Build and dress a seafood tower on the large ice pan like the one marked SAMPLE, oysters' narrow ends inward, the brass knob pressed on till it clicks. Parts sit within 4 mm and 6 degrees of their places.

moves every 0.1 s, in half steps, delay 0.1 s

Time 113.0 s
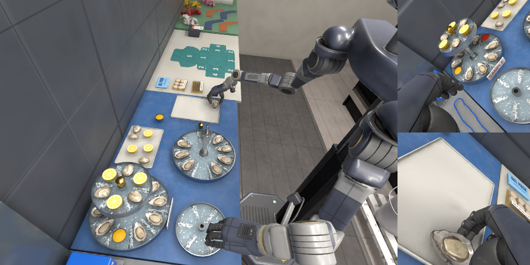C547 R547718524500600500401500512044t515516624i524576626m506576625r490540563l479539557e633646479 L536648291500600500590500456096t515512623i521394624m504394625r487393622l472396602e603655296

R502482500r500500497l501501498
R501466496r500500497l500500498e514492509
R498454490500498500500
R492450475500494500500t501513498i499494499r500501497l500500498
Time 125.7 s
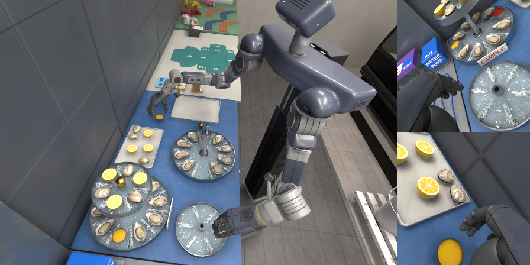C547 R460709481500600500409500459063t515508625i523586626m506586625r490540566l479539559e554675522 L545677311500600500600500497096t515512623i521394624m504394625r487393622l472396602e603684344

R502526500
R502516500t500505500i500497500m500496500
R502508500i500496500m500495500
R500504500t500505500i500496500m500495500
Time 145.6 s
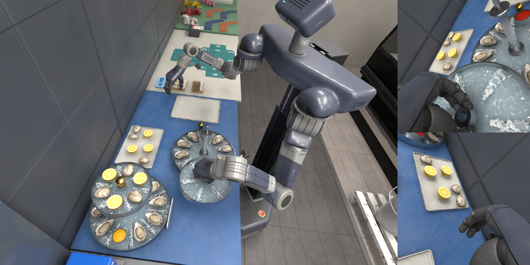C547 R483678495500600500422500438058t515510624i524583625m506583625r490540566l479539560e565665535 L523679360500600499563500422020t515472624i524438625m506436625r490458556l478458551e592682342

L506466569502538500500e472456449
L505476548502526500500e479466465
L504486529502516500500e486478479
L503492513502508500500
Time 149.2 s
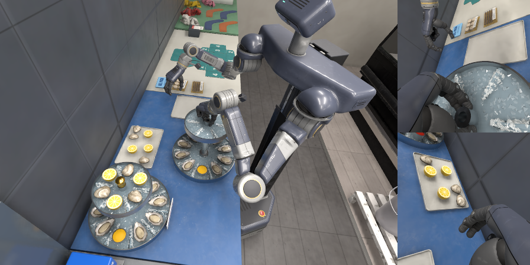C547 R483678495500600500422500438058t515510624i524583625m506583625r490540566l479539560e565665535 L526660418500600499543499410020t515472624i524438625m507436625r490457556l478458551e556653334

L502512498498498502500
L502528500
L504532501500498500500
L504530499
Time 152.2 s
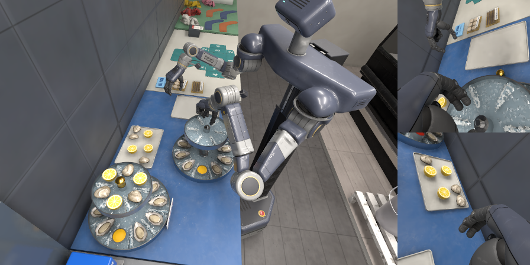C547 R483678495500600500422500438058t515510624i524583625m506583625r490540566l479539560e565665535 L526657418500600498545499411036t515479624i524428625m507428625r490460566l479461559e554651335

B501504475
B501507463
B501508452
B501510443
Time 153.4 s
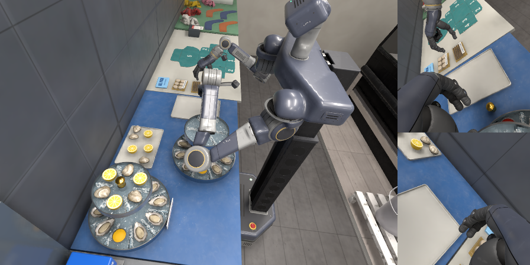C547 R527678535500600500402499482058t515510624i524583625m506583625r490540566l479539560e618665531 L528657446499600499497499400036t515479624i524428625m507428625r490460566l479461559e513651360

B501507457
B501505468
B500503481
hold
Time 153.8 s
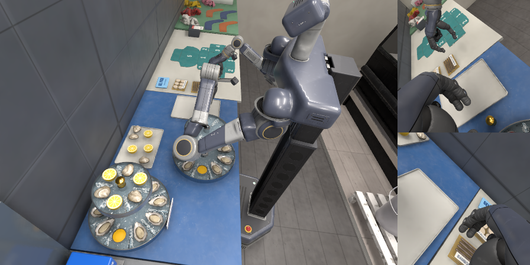C547 R542678542499600500400499496058t515510624i524583625m506583625r490540566l479539560e632665525 L531657454499600499483499401036t515479624i524428625m507428625r490460566l479461559e504651370

hold
hold
hold
L490502498500496500500
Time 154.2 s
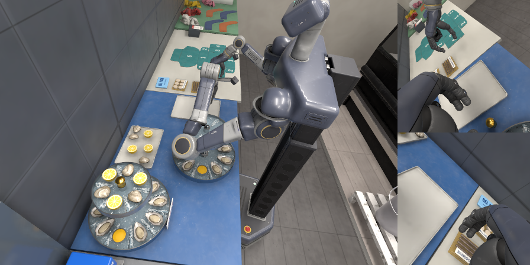C547 R543678542500600500400500497058t515510624i524583625m506583625r490540566l479539560e633665525 L531657454499600499482499402036t515479624i524428625m507428625r490460566l479461559e503651371

L477506498502488499500t500505500i500495500m500495500
L459512497502478499500t500509500i500491500m500491500
L438516500503470501500
L421522502504462500500t500504500
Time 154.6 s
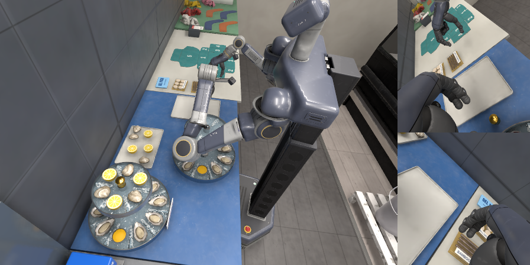C547 R543678542500600500400500497058t515510624i524583625m506583625r490540566l479539560e633665525 L526658455500600499492499400045t515483624i524423625m507423625r490460566l479461559e504652369

L410528501504456500500
L405532501505456502500e515518475
L407536500505456502500e513516481
L410538501504454503500e513516490
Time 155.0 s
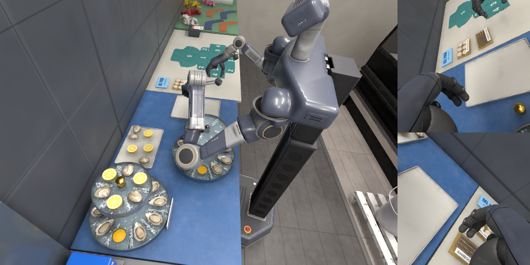C547 R543678542500600500400500497058t515510624i524583625m506583625r490540566l479539560e633665525 L509664456500600502519502402053t515487624i524419625m507419625r490460566l479461559e508656364

L410538501504454503500e513516498
L410540501504456505500e511516504
L410542502504456505500e507516510
L411542504504456505500e505512515
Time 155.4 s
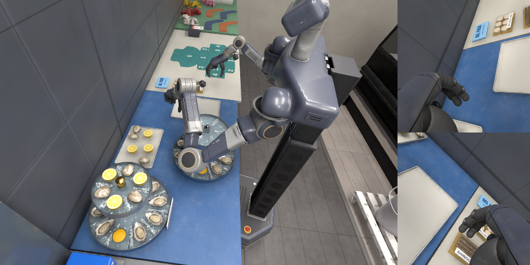C547 R543678542500600500400500497058t515510624i524583625m506583625r490540566l479539560e633665525 L485674456497600505555505417053t515487624i524419625m507419625r490460566l479461559e510660363

L413544503504458505500e503510521
L415546503504458505500e501508526
L415548503503458505500e500504533
L416548504503458505500e496498539
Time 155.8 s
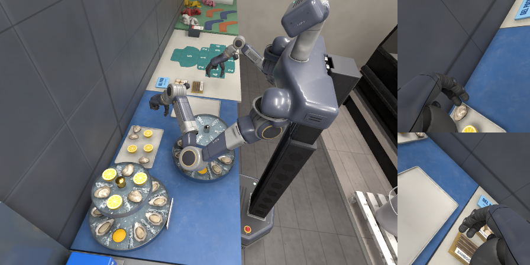C547 R543678542500600500400500497058t515510624i524583625m506583625r490540566l479539560e633665525 L465684457493600505579509439053t515487624i524419625m507419625r490460566l479461559e511662367

L416550504503458505500
L416552504503458505500
L418550505503460505500
L428544503503464505500
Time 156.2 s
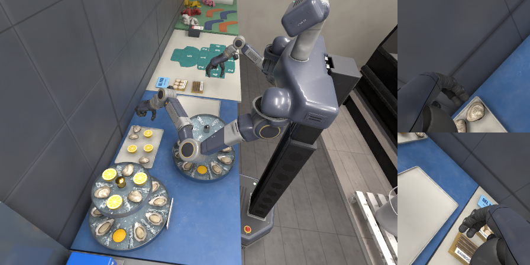C547 R543678542500600500400500497058t515510624i524583625m506583625r490540566l479539560e633665525 L445696458489599503594512468053t515487624i524419625m507419625r490460566l479461559e510661377

L442536503502470504500
L460524504502478504500
L477514502502486504500
L489504501
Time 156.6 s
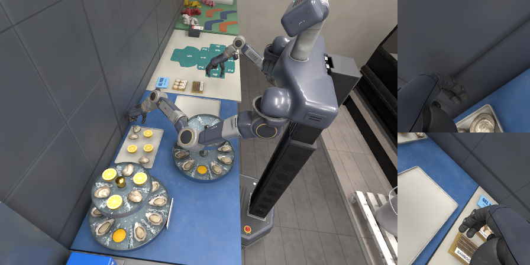C547 R543678542500600500400500497058t515510624i524583625m506583625r490540566l479539560e633665525 L432705459486599501598514490053t515487624i524419625m507419625r490460566l479461559e509658388

hold
hold
L505524496
L508548494500498500500
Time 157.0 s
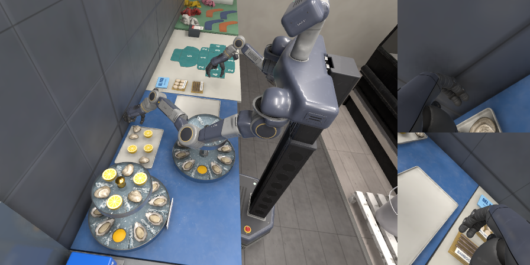C547 R543678542500600500400500497058t515510624i524583625m506583625r490540566l479539560e633665525 L430705459485599501599515493053t515487624i524419625m507419625r490460566l479461559e509657390

L506548495
L503538496e502500508
L501528497e500498509
L501516497t500495500i500504500m500504500
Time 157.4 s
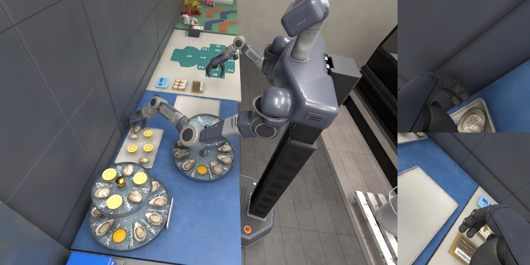C547 R543678542500600500400500497058t515510624i524583625m506583625r490540566l479539560e633665525 L431716458485599501599515493053t515487624i524419625m507419625r490460566l479461559e510659391

L504510498t500489500i500512500m500512500
Lt500495500i500502500m500502500
L502500499i500502500m500502500
L502502499i500502500m500501500
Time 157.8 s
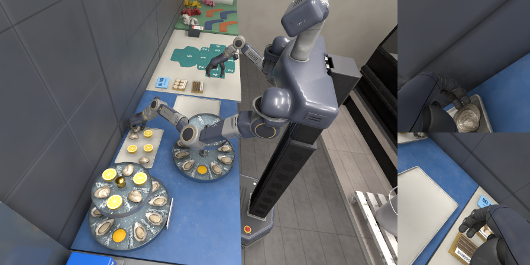C547 R543678542500600500400500497058t515510624i524583625m506583625r490540566l479539560e633665525 L431718458485599501599515493040t515481624i524426626m507426625r490460566l479461559e511659392

Lt500495499i500505499m499505499r500500499l500500499
Lt501491499i499506499m499506499r500500497l501500497
Lt501489498i499506499
Lt501489498m500505499r500500497l501499497
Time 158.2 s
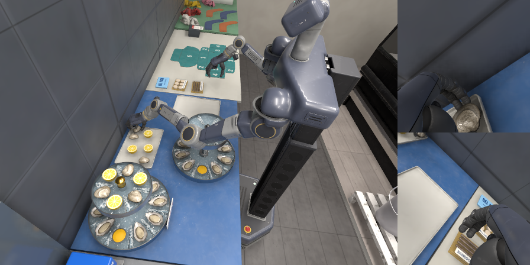C547 R543678542500600500400500497058t515510624i524583625m506583625r490540566l479539560e633665525 L431718459485599501599515493038t515480624i524427625m506427625r490460565l478461559e511659392

Lt501489498i500506499r500500497
L501492497l501499498
L503482496r500500497l500500498
L503466496
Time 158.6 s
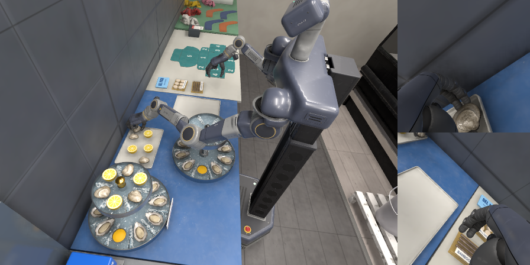C547 R543678542500600500400500497058t515510624i524583625m506583625r490540566l479539560e633665525 L431718459485599501599515493037t515479624i524427625m506428625r490460561l479460555e511659392

L506452495500502500500r500499497l500500498
L518442487500508500500
L532436478499512498500
L547438469499518498500r499499499l500499499e501512436
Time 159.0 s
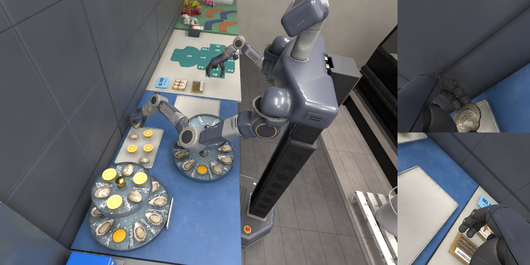C547 R543678542500600500400500497058t515510624i524583625m506583625r490540566l479539560e633665525 L432710458485599501599515492037t515479624i524427625m506428625r490459558l479460553e510660387

L562438462500524496500
L570442456500528496500
L572442455498530496500r500499499l500499499
L573444454498530496500e517510437
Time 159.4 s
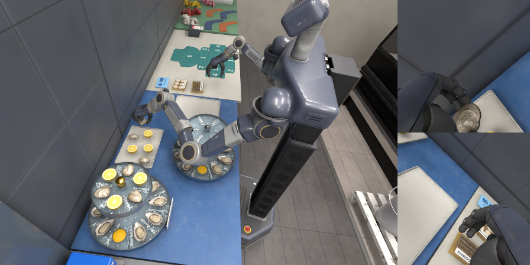C547 R543678542500600500400500497058t515510624i524583625m506583625r490540566l479539560e633665525 L443696451487599503596513477037t515479624i524427625m506428625r490458557l478459552e512664371

L576444455497530495500e516504440
L576442455497530495500e515502447
L573442454497530495500e515498451
L573444454497530495500e512494455
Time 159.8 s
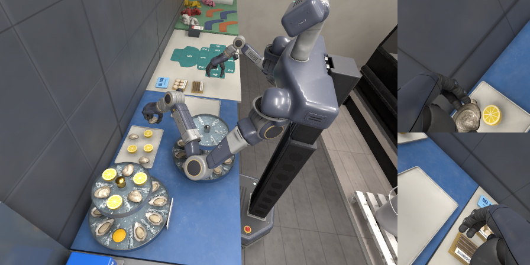C547 R543678542500600500400500497058t515510624i524583625m506583625r490540566l479539560e633665525 L460684442490599505589511456037t515479624i524427625m506428625r490458556l478458551e516666358

L574444456498530496500e511492457
L574444456498530496500
L573444454497530495500
L575448453496530495500
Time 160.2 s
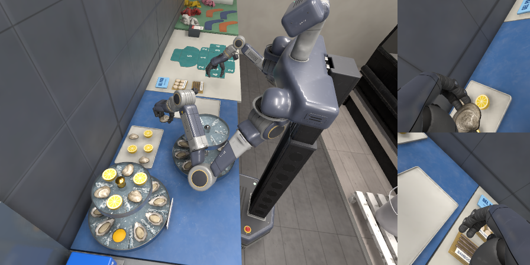C547 R543678542500600500400500497058t515510624i524583625m506583625r490540566l479539560e633665525 L476672432493600505577509437037t515479624i524427625m506428625r490458556l478458551e519665348

L580454453496530497500
L582466453496532497500e516492464
L581478451496534495500
L576488455496530495500
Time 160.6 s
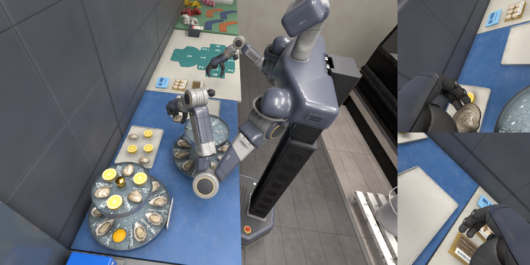C547 R543678542500600500400500497058t515510624i524583625m506583625r490540566l479539560e633665525 L493661422496600504560506420037t515479624i524427625m506428625r490458556l478458551e522663341

L566498462498526496500
L544502472498518496500e526504479
L527502483498512496500e514494478
L514500491e505494487
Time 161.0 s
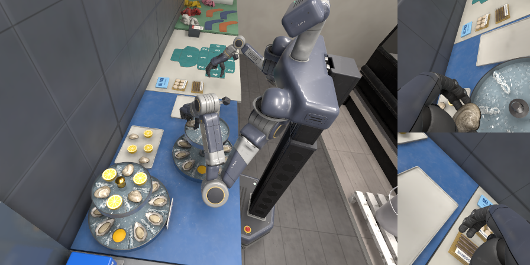C547 R543678542500600500400500497058t515510624i524583625m506583625r490540566l479539560e633665525 L509659412498600502541503409037t515479624i524427625m506428625r490458556l478458551e529665335

hold
hold
L502520499
L504542498500498500500
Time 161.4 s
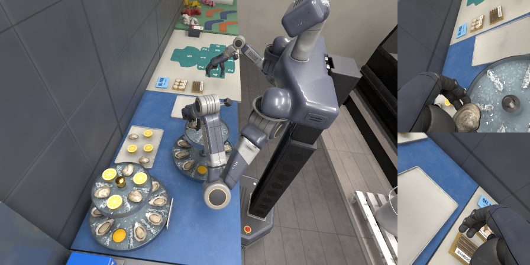C547 R543678542500600500400500497058t515510624i524583625m506583625r490540566l479539560e633665525 L511659411499600502539502408037t515479624i524427625m506428625r490458556l478458551e530664334

L504540498
L503530496
L501522497
L502516499t500492499i499505499m500504499
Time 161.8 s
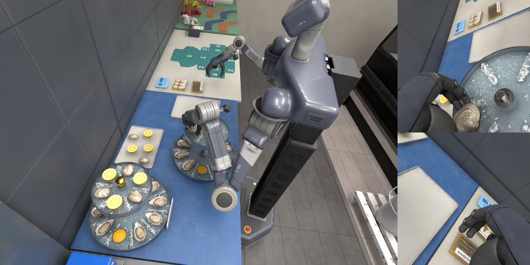C547 R543678542500600500400500497058t515510624i524583625m506583625r490540566l479539560e633665525 L511668411500600502539502408037t515479624i524427625m506428625r490458556l478458551e539672335

L502508499t500497500i500502500m500501500
L501502497t500501500i500499500m500499500
L501500497t500502500i500498500m500498500
Li500498500m500498500
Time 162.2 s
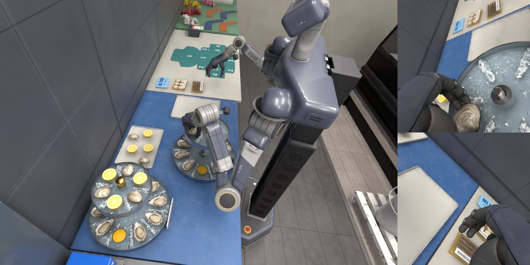C547 R543678542500600500400500497058t515510624i524583625m506583625r490540566l479539560e633665525 L511670411500600502540502408039t515481624i524427625m506427625r490458556l478458551e541674336

L502500499
Li500499500m500498500r500500503l500501503
Li500499500m500498500r500501504
Lr500503504l501502506
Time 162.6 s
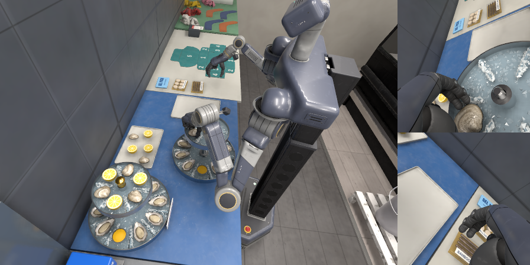C547 R543678542500600500400500497058t515510624i524583625m506583625r490540566l479539560e633665525 L511670411499600502540502408042t514482624i524425625m506425625r490458557l478459552e541674336

L502498499r500501505
L501488497r500501504l500500503
L501476497r500499503l500500502
L502460499r500500502
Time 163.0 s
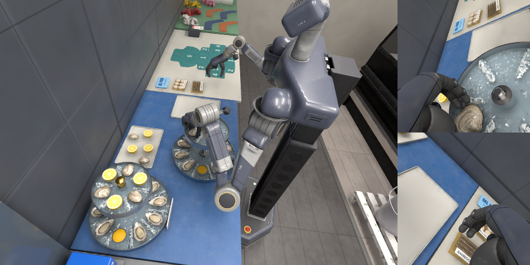C547 R543678542500600500400500497058t515510624i524583625m506583625r490540566l479539560e633665525 L511669411499600502540502408043t514482624i524424625m506424625r490460563l478460557e540673336

L502450499r500500502
L502456499l501500501
L502470499
L504486498
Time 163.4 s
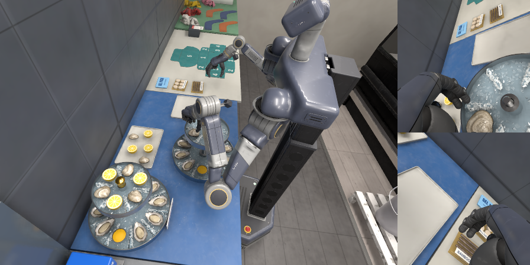C547 R543678542500600500400500497058t515510624i524583625m506583625r490540566l479539560e633665525 L511660411499600502540502408043t514482624i524424625m506424625r490460565l479461559e530666334

hold
hold
hold
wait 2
L499500498
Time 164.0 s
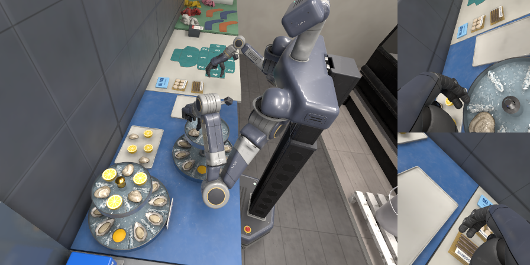C547 R543678542500600500400500497058t515510624i524583625m506583625r490540566l479539560e633665525 L511658411499600502540502408043t514482624i524424625m506424625r490460566l479461559e529664334

hold
hold
hold
B504497500
B513489500
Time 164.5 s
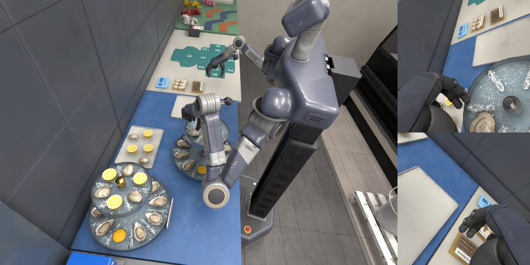C547 R543678542500600500400500497058t515510624i524583625m506583625r490540566l479539560e633665525 L511658411499600502540502408043t514482624i524424625m506424625r490460566l479461559e529664334

B524480500
B531474500
B530475499
B520483499
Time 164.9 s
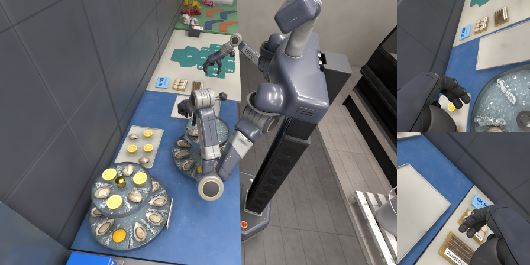C547 R537677551499600500400499497058t515510624i524583625m506583625r490540566l479539560e626665535 L505658420499600502540502408043t514482624i524424625m506424625r490460566l479461559e522664345

hold
hold
hold
hold
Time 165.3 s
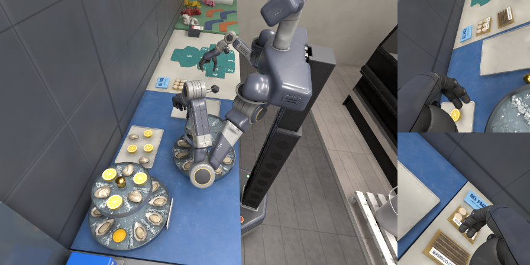C547 R534678559500600500400500497058t515510624i524583625m506583625r490540566l479539560e623665541 L501658428500600501539501408043t514482624i524424625m506424625r490460566l479461559e519664350

hold
hold
hold
hold
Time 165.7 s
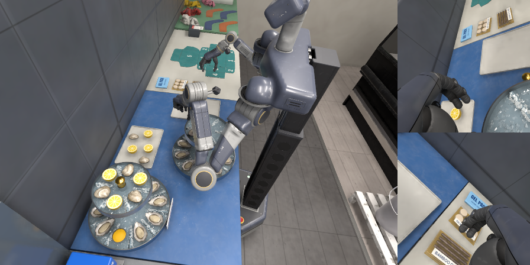C547 R534678558500600500400500497058t515510624i524583625m506583625r490540566l479539560e623665541 L501658427500600502539502408043t514482624i524424625m506424625r490460566l479461559e519664350

hold
hold
E504503
E524515
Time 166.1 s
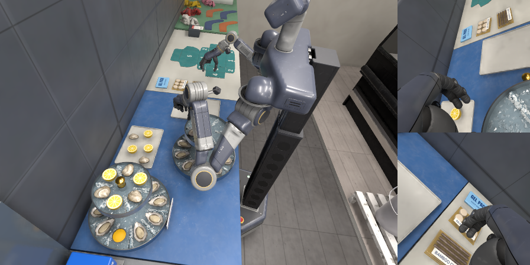C547 R534677558500600500400500497058t515510624i524583625m506583625r490540566l479539560e623665541 L502658427499600502539502408043t514482624i524424625m506424625r490460566l479461559e519664350

E552534
E577550
E583554
E568544
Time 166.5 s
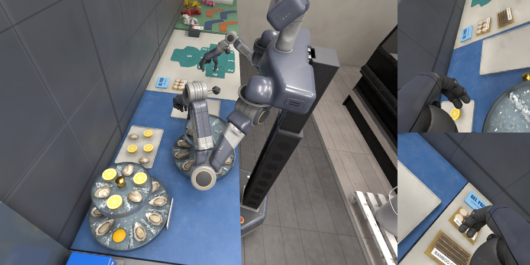C547 R534678558500600500400500497058t515510624i524583625m506583625r490540566l479539560e623665541 L501658427500600502539502408043t514482624i524424625m506424625r490460566l479461559e519664350

hold
hold
hold
hold
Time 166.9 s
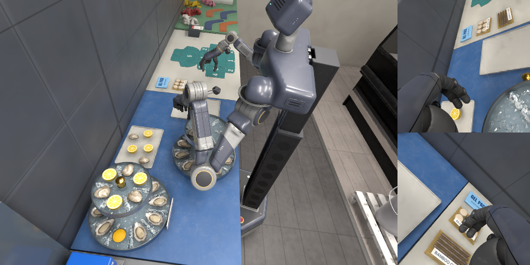C547 R534678558500600500400500497058t515510624i524583625m506583625r490540566l479539560e623665541 L501658427499600502539502408043t514482624i524424625m506424625r490460566l479461559e519664350

hold
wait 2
L492502500
L480508504500502500500t501505500i500496500m500496500
L460516509498506500500i500495500m500495500
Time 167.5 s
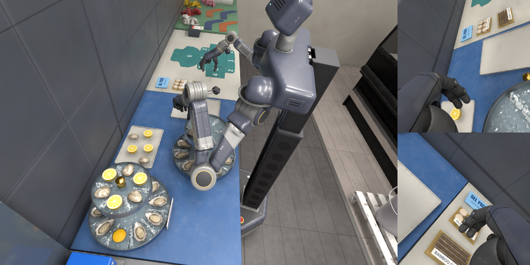C547 R534678558500600500400500497058t515510624i524583625m506583625r490540566l479539560e623665541 L500659427499600502540502408043t514482624i524424625m506424625r490460566l479461559e519664350

L442524511498508500500t500504500
L426534516498508500500
L416542518498508500500
L414544518498510500500
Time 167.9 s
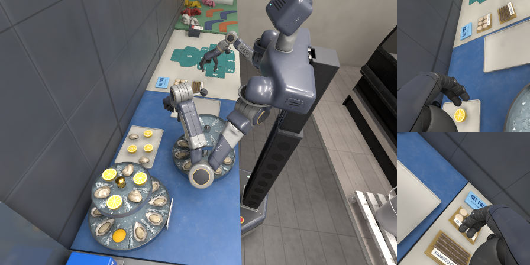C547 R534678558500600500400500497058t515510624i524583625m506583625r490540566l479539560e623665541 L488664430500600500535500406053t515487624i524419625m506419625r490460566l479461559e517665353

L416546518498510500500e476490517
L416548518498510500500e474488517
L416550518500510502500e473488523
L418552518500510502500
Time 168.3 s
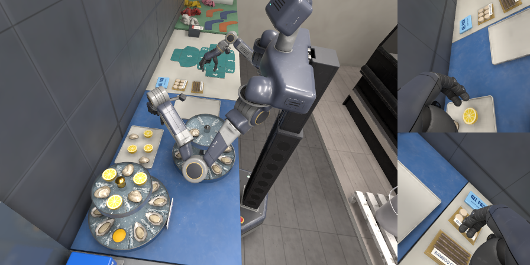C547 R534678558500600500400500497058t515510624i524583625m506583625r490540566l479539560e623665541 L469675434502600498527497404053t515487624i524419625m506419625r490460566l479461559e512663357

L418554518498510502500
L420556518498508502500
L422558516498508502500
L422558516498510502500
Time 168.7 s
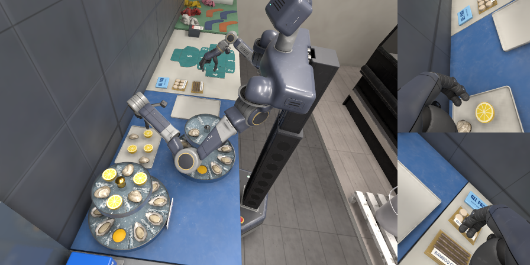C547 R534678558500600500400500497058t515510624i524583625m506583625r490540566l479539560e623665541 L452686438502600496520496402053t515487624i524419625m506419625r490460566l479461559e505660365

L424558518498508502500
L432550516500506502500
L444542511500506502500
L462530509500506502500
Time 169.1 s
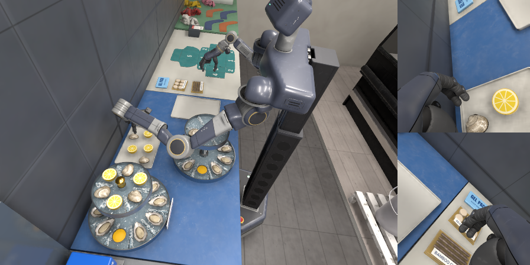C547 R534678558500600500400500497058t515510624i524583625m506583625r490540566l479539560e623665541 L435699442501600495514494401053t515487624i524419625m506419625r490460566l479461559e497655377

L478516505
L490504500
hold
hold
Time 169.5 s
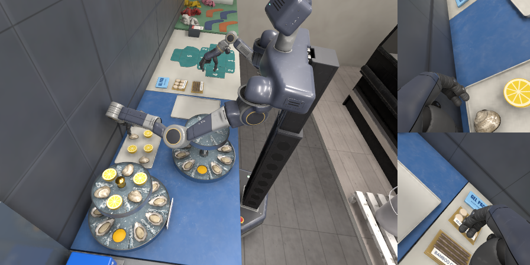C547 R534678558500600500400500497058t515510624i524583625m506583625r490540566l479539560e623665541 L427705444501600494511494401053t515487624i524419625m506419625r490460566l479461559e494651384

hold
L504524498
L506548496500498500500
L506550496
